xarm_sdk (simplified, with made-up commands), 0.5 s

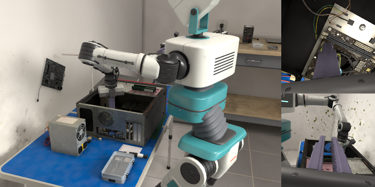R 445 -224 354, -23 97 0, 97 23 0, 16. L 468 150 67, 0 0 -100, -53 -85 0, 0. Base. Camera -555 1032 739, 63 -68 -38, -73 -68 1
right.set_servo_cartesian([445.1, -224.3, 353.7, -32.9, -89.9, -44.0])
right.set_gripper_position(107)
left.set_servo_cartesian([467.9, 149.6, 67.4, 179.8, 0.2, -31.9])
left.set_gripper_position(0)
base.move(0.0, 0.0, 0.0)

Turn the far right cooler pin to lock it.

right.set_servo_cartesian([445.6, -224.4, 353.2, -55.9, -89.9, -21.0])
left.set_servo_cartesian([466.0, 148.1, 63.4, 179.8, -0.3, -56.2])
left.set_gripper_position(3)
base.move(-0.1, 0.0, 0.0)
